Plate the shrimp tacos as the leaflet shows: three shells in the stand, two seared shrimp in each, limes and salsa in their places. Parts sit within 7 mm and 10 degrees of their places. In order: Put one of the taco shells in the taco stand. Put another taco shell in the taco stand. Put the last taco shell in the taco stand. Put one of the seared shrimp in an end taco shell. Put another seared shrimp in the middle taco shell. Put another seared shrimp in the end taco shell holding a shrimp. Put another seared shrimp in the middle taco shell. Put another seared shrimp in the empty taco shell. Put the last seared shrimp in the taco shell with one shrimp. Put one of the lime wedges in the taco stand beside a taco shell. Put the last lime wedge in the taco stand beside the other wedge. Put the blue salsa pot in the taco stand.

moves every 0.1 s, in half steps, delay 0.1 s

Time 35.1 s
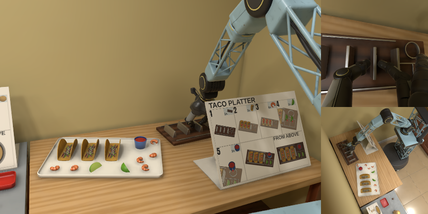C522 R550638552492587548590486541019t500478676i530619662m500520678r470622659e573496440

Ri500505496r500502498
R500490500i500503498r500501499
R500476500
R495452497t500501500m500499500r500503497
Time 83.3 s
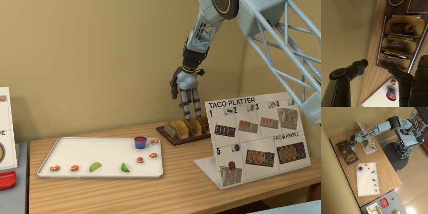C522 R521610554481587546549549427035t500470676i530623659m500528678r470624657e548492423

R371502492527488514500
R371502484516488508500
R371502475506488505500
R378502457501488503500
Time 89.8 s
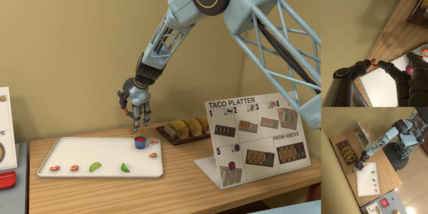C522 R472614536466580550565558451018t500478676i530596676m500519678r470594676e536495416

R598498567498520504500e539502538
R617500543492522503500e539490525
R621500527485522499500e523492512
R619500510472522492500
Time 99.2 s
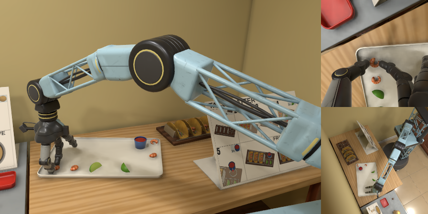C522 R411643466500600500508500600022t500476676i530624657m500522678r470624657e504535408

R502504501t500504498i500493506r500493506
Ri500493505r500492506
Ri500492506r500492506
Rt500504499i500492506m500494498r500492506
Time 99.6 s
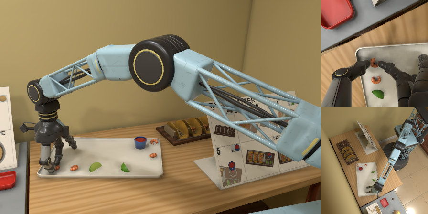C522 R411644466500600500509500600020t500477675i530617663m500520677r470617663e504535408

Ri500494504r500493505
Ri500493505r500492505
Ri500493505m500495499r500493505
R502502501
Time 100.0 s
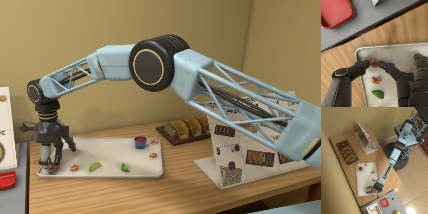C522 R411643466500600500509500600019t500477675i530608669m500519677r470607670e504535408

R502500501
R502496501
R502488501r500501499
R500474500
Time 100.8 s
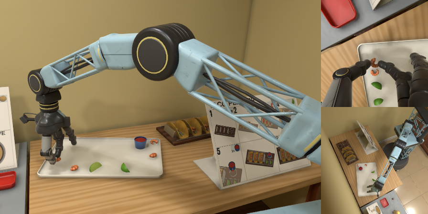C522 R413633467498600501508499600018t500478675i530602673m500520678r470603672e506528407

R572442544512494515500i500493503m500491497r500494503
R585462553516494517500r500495502
R596476562519492519500
R606490564523492521500
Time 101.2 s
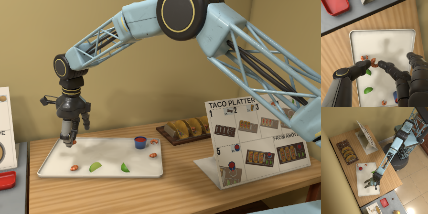C522 R430622479485598512504488599018t500478675i530595676m500519678r470595676e523502407

R609496568526490520500
R611500569527490517500
R610500571527492514500
R610502571523492508500
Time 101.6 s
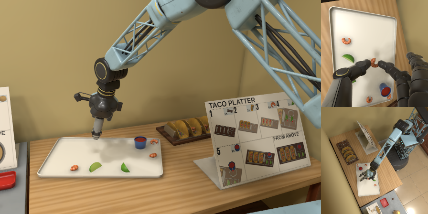C522 R449621491473593527500472596018t500478675i530595676m500519678r470595676e535491409

R610500571518492500500
R608500570513494496500
R607500572509494491500
R609500573507494490500
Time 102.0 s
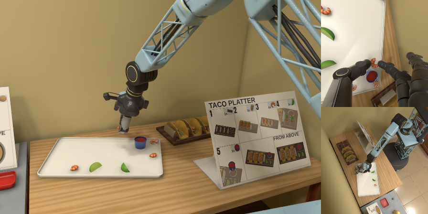C522 R470621505471589536495461592018t500478675i530595676m500519678r470595676e547485413

R608500574507494490500
R607498572506494489500e560500540
R605498571503492486500e561504543
R606498573497492485500e559510547
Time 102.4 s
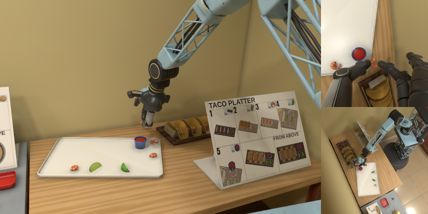C522 R495621522477589539486458589018t500478675i530595676m500519678r470595676e561484423

R606500573491492482500e555518551
R605500575483492480500e554530557
R605500575477492479500
R604498577474492480500
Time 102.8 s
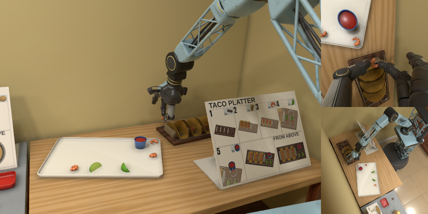C522 R516621536487595528476469592018t500478675i530595676m500519678r470595676e572489434

R605498575472490481500
R605500575473490483500
R605502575471492487500
R602504573476494490500
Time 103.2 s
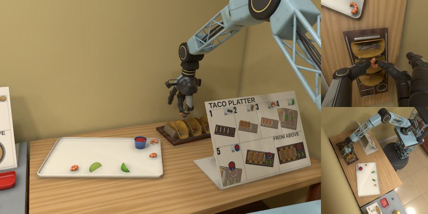C522 R535621549496599512468488594018t500478675i530595676m500519678r470595676e579499444

R595508568483496493500
R576514553490496497500
R549516535
R524514519
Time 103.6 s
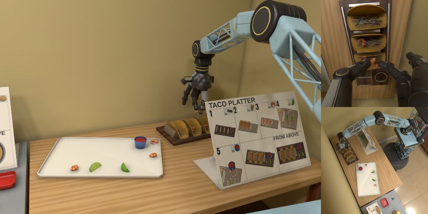C522 R553623562499600500464500593018t500478675i530595676m500519678r470595676e586515456

R510508507501500498500
hold
hold
hold
R502512501
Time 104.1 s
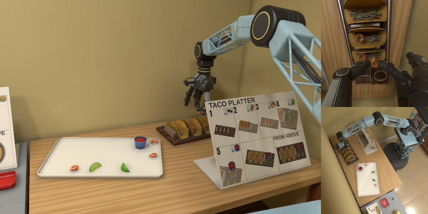C522 R555624563500600500464500593018t500478675i530595676m500519678r470595676e587519458

R504526502500498500500
R504546502
R502556501500498500500
R500550500501498498500
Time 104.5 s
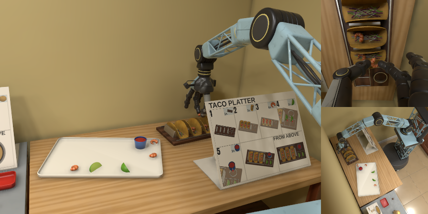C522 R555629564500600500464500593018t500478675i530595676m500519678r470595676e587521459

R500534500
R500522500
R500518500t500503499m500493497
R500510500t500501500m500498499
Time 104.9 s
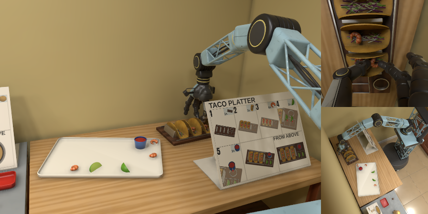C522 R555637564501600500463500593018t500478675i530595676m500519678r470595676e586525461

R500502500t500499500m500501500
hold
Rt500499500m500501500
Rt500499500m500501500
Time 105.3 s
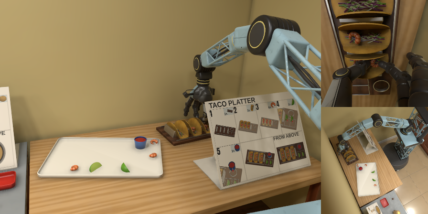C522 R555638564501600500463500593020t500477676i530595676m500520678r470595676e586525461

Rt500499500m500502500
hold
Ri500502499r500502499
Rt500499500i500514493r500514492
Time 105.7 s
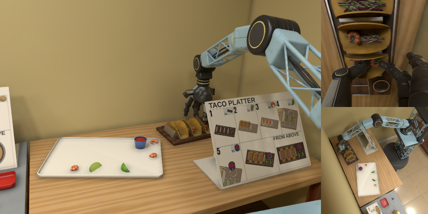C522 R555639564501600500463500593022t500476676i530595676m500522678r470595676e586525461

Ri500520489r500520489
Ri500520488r500520488
R500490500i500515489r500515490
R500476500i500510492r500510492
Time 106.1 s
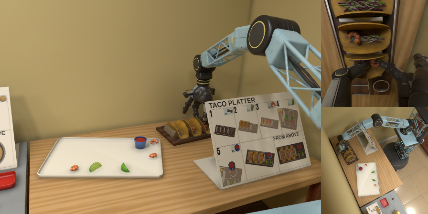C522 R555638564501600500463500593023t500476676i530613666m500522678r470613666e586525461

R499452497i500507494r500507494
R498432495
R482428482502500501500t500496500m500504500
R459442458504500502500t500494500m500506500r500501499
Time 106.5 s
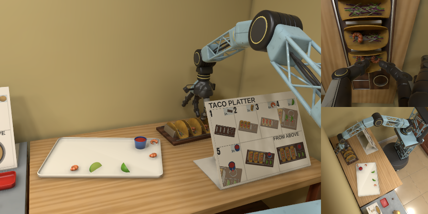C522 R555628563501600501463499593023t500475676i530624658m500522678r470624658e586518458

R435466434510498503500
R421480423517496507500
R419490417525496508500
R416494415528496510500
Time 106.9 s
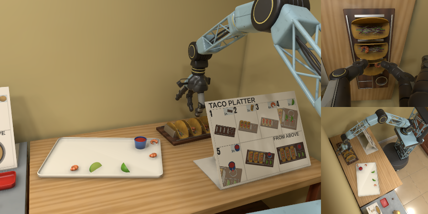C522 R542622551497599510461490592034t500470676i530624657m500528678r470624657e582499445

R412498413529494513500
R409498412530494516500
R410500413529494518500
R408500413526494516500
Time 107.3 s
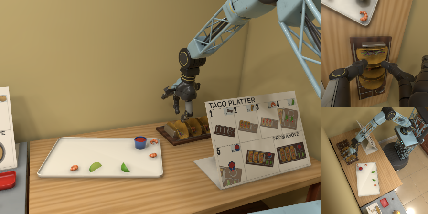C522 R526621536489596528460470587035t500470676i530624657m500528678r470624657e577487434

R406500417518492514500
R405500419511492510500
R406500421504494509500
R401500421499494506500
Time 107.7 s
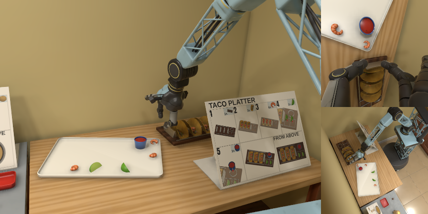C522 R505621517478589540460454579035t500470676i530624657m500528678r470624657e565479419

R400500423495492504500
R400498428496492503500
R400498428495492502500
R397498428489492499500e463510485
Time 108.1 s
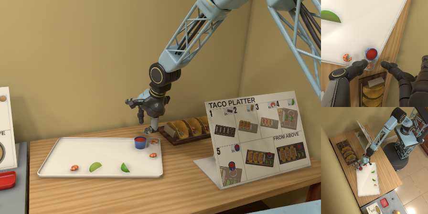C522 R487621504473589537458454578035t500470676i530624657m500528678r470624657e558478414

R395498429483492493500e463518497
R394498436477494488500e456530506
R392498435473494482500e446544512
R391500436473492479500
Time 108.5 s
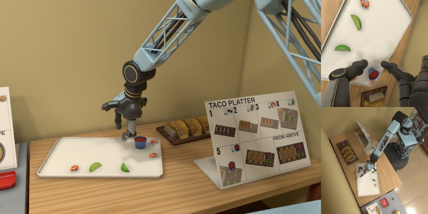C522 R464621488477594525452467581035t500470676i530624657m500528678r470624657e547484412

R393500437474492477500
R390504438474494475500
R394514440478496477500
R401528444484496483500
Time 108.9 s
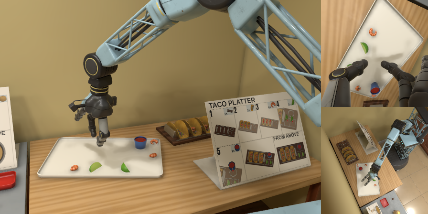C522 R442621475493600506444491583035t500470676i530624657m500528678r470624657e530500415

R421534457490496488500
R452532475
R478526491498500499500
R495516497
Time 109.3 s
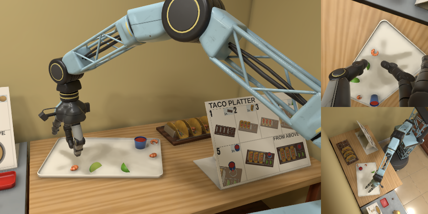C522 R429627467500600500442500582035t500470676i530624657m500528678r470624657e521511414

R496508498
hold
hold
hold
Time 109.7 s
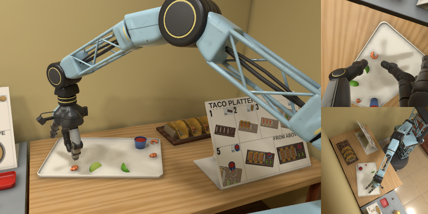C522 R428629467500600500443500582035t500470676i530624657m500528678r470624657e520512414

hold
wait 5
R500510500500494500500
R501524498500488500500
R503546499500484500500
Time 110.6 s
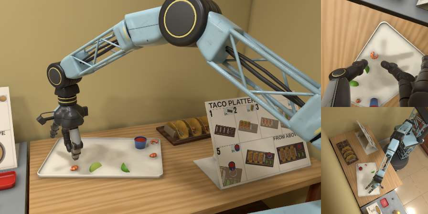C522 R428630467500600500442500581035t500470676i530624657m500528678r470624657e520513415

R502558501500484500500
R502554501500488500500
R501540503
R502526501
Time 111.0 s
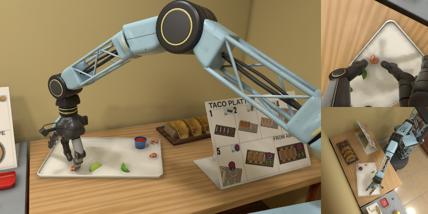C522 R428640466500600499434500575035t500470676i530624657m500528678r470624657e518518417

R502518501
hold
hold
Rt500503500m500497500
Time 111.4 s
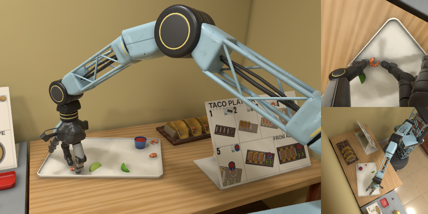C522 R428643467500600500433500574035t500470676i530624657m500528678r470624657e518520417

Rt500507500m500494500
Rt500510500m500491500
R500504500t500501500m500499500
Rt500504499i500498502m500495499r500498502
Rt500504499i500493506m500494498r500494505
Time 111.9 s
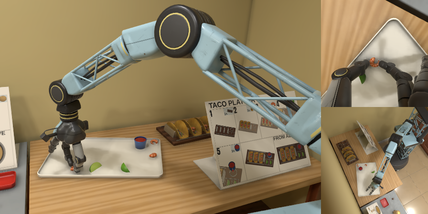C522 R428643466500600499433500574024t500475676i530624657m500522678r470624657e518520417

Rt500505499r500493506
Ri500492506r500492506
Ri500492506m500495499r500492506
Rt500504499i500492506r500492506
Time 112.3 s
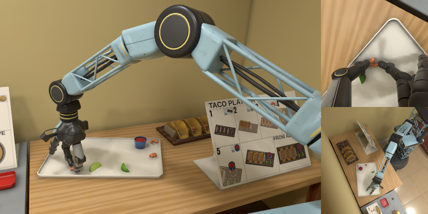C522 R428643466500600500433500574021t500476675i530617663m500520677r470618663e517520417

Ri500492505r500492505
Rr500492505
hold
R502502501i500496502r500496503
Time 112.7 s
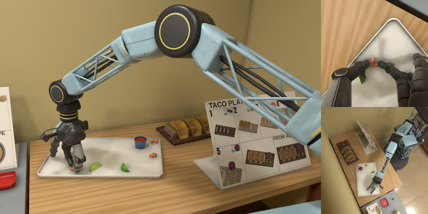C522 R428643466500600500433500574020t500476675i530607670m500520677r470607670e518519417

R502498501
R500492500
R500478500
R504462502t500505499i500499501m500494498
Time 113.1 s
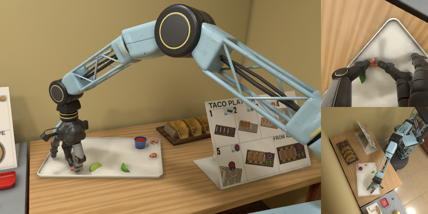C522 R428643467500600500433500574019t500477675i530604671m500519677r470604672e518519417

R513434509504500505500i500496502m500493498r500498501
R528416519507502508500i500494503r500497501
R552416538512506515500i500494503r500496502
R573432554517508520500t500504499i500495503m500492497r500496502
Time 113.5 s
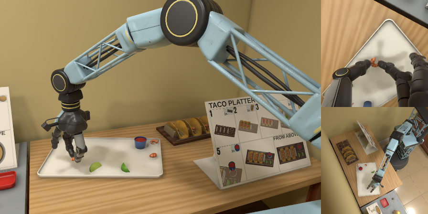C522 R430632468497600502433496575018t500478675i530601673m500519677r470602673e522510416

R589456567521510525500r500495502
R596474571525510526500
R599490574526512527500i500498501r500496501
R601498575526512525500
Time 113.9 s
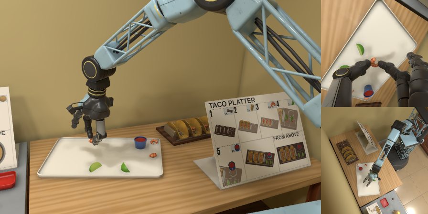C522 R446621481482597517441475577018t500478675i530596676m500519677r470596675e538491414

R601500575522512518500
R600500577516512513500
R597500578511512506500
R598500580504512500500
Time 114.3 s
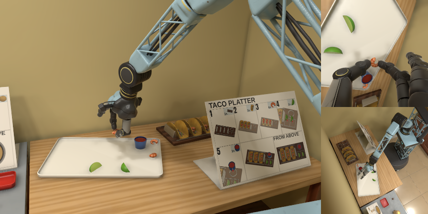C522 R466621496471590533452456576018t500478675i530595677m500519677r470594676e550483414

R597500578504512497500
R598500580501514498500
R597498578497514496500
R598498580493512492500
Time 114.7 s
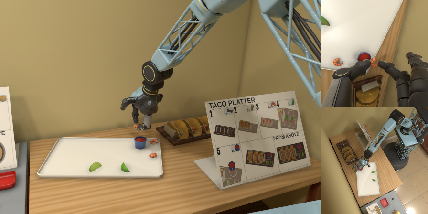C522 R485621512474589538458454579018t500478675i530595677m500519677r470594676e558483419

R595498581486512488500
R595498581479512484500
R593498582471512482500e543550572
R592498582466512482500e538566578
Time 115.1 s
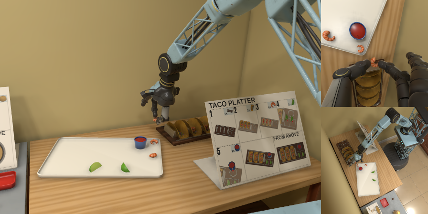C522 R505621529484593531462465586018t500478675i530595677m500519677r470594676e567487429

R596498584465512484500
R595502581467512485500
R590506578474508489500
R581510569481506493500
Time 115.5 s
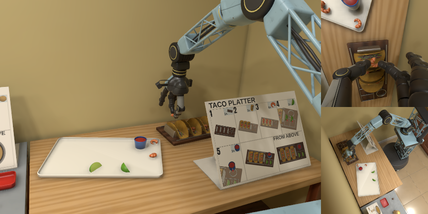C522 R524620545496599510467489594018t500478675i530595677m500519677r470594676e574502445

R562512550489502494500
R538514531
R515512515
R508506506
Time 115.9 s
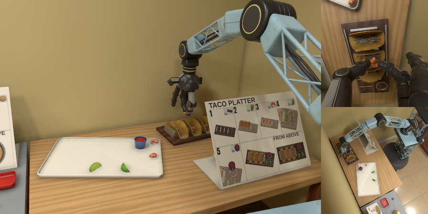C522 R538623556500600500469500595018t500478675i530595677m500519677r470594676e577515454

hold
R502500501
hold
hold
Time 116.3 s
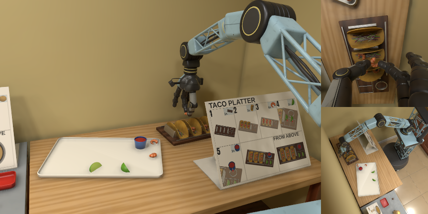C522 R538624556500600501469499595018t500478675i530595677m500519677r470594676e578515454

hold
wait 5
R502512496499496502500
R503528495497492501500
R505548496497492501500
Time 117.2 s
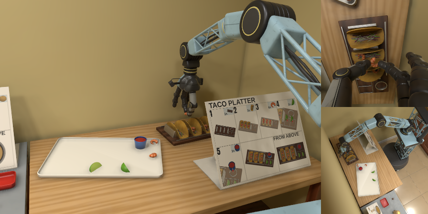C522 R538624556500600501468499595018t500478675i530595677m500519677r470594676e578515454

R502558496500494500500m500491497
R502552496500496500500
R501536498
R500522500
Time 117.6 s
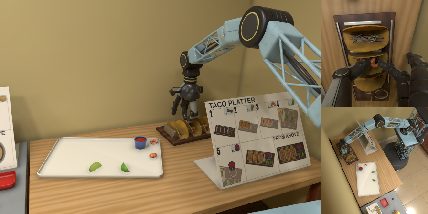C522 R539635555500600500464500593018t500478675i530595677m500519678r470594676e578520457

R500518500t500503499m500493497
R500510500t500501500m500498499
Rt500499500m500501500
hold
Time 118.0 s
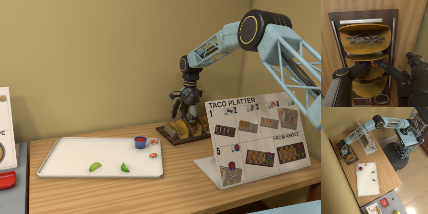C522 R539639555500600499464500593018t500478675i530595677m500519677r470594676e578522457

Rt500499500m500501500
Rt500499500m500501500
Rt500498500i500504498m500502500r500504498
Rm500502500
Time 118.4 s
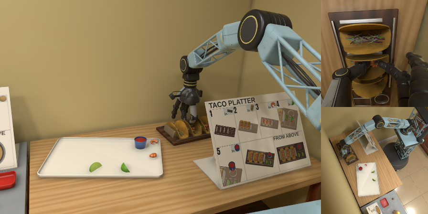C522 R539638555500600500464500593021t500476676i530595677m500520677r470594676e578521457

Rt500499500
Ri500510495r500510495
Ri500514492r500512494
Ri500516490m500501500r500514492
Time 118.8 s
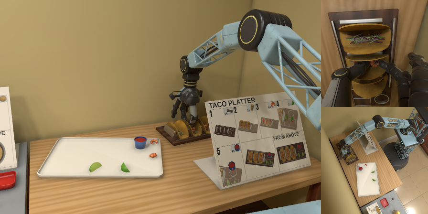C522 R539638555500600500464500593023t500475676i530600674m500522677r470600673e578522457

R500490500i500514490r500513491
R500472500t500499500i500512490r500512491
R497448496t500496500i500509493m500504500r500511492
R495428493502500501500t500495500i500506495m500505500r500508494
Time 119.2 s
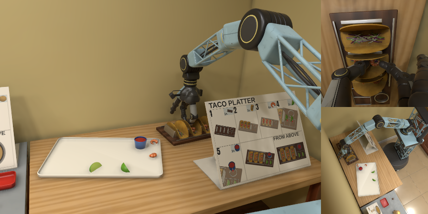C522 R539636555500600500464500593024t500475676i530618662m500523678r470616663e578520457

R488432480508502502500
R477452461517506507500t500497500
R470474446524508510500i500503497r500501499
R466482439528508512500
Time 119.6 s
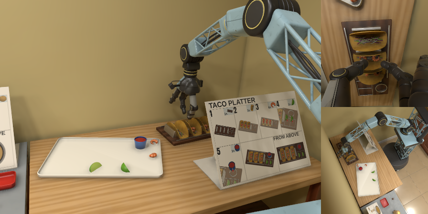C522 R536624552498600505465494594034t500471676i530621660m500527678r470624657e578508450

R465488437531510514500
R461494432534512518500
R459496427535512520500
R449498412526514520500i500504496
